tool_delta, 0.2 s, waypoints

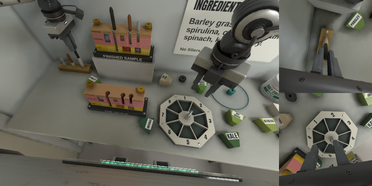R 198 313 218, 0 100 0, 78 0 -62, 35. L -294 335 457, 0 100 1, -14 1 -99, 10. Base. Head 5 57. Camera 480, 0 84 54, 100 0 0

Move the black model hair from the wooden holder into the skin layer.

R500500500500500499500 L500500482500501500490 B499500500 E497498
